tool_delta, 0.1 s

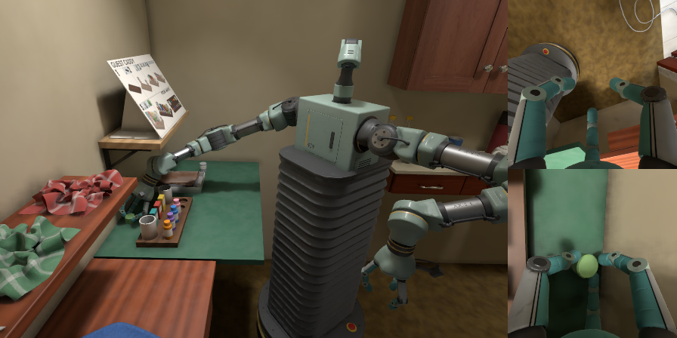R -487 674 951, -48 78 -41, -86 -32 40, 33, tips 0 -28 146, 16 9 144, -22 16 146. L 374 607 538, 0 100 0, 8 0 -100, 60, tips 0 38 146, 33 -19 146, -33 -19 146. Base. Camera 1511, 2 43 90, 100 -4 0

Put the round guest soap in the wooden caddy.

R500500500500500500486t500506498i500500500m504492498 L500500500500500500499t500500500i500500500m500500500 B500500500
